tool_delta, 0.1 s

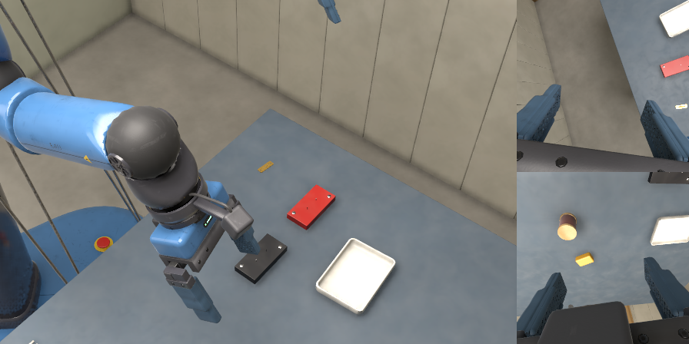R -34 746 486, 36 92 -13, 44 -4 90, 94. L 156 628 896, 44 86 -25, -87 34 -36, 94. Camera 931, 0 75 66, 100 0 0

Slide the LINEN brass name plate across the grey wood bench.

R500500500500500500497 L500500500
